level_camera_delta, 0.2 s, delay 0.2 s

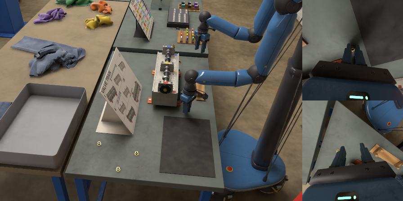R 358 930 1704, 0 100 0, 61 0 -79, 44. L 232 1036 1201, 0 100 0, -62 0 -79, 12. Base. Camera 1057, 2 63 78, 100 -4 0

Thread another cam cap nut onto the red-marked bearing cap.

R500500500 L490412504500471500495 B500500500
